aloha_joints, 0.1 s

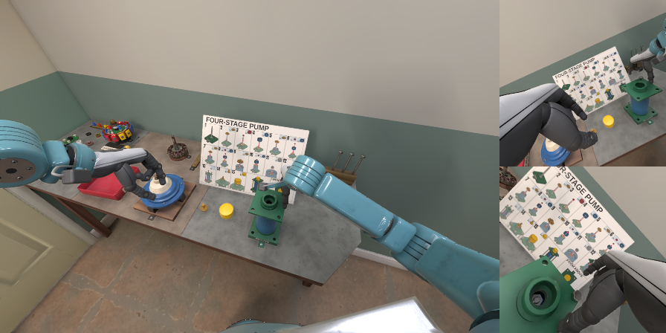R joints 30 32 -42 118 9 -98 63, 453 -200 190, 0 0 -100, 95 -33 0, 61, tips 15 -5 124, 15 98 126, 7 44 74. L joints 68 59 -62 125 73 -62 45, 418 141 341, -14 -31 -94, -91 42 0, 15, tips 15 -26 125, 15 -68 126, 7 -44 74. Torso joints 426. Base. Camera 113 -16 685, 68 -14 -72, -20 -98 0
[1.186, 1.031, -1.084, 2.183, 1.281, -1.078, 0.791, 0.16, 0.015, -0.026, 0.125, 0.015, -0.068, 0.126, 0.007, -0.044, 0.074, 0.520, 0.556, -0.730, 2.065, 0.162, -1.712, 1.106, 0.64, 0.015, -0.005, 0.124, 0.015, 0.098, 0.126, 0.007, 0.044, 0.074, 0.426, 0.000, 0.000, 0.000]

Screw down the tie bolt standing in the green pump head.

[1.185, 1.031, -1.084, 2.183, 1.281, -1.078, 0.791, 0.16, 0.015, -0.026, 0.125, 0.015, -0.068, 0.125, 0.006, -0.044, 0.074, 0.541, 0.552, -0.719, 2.023, 0.177, -1.688, 1.085, 0.64, 0.015, -0.006, 0.125, 0.015, 0.098, 0.126, 0.007, 0.044, 0.075, 0.426, 0.000, 0.000, 0.000]
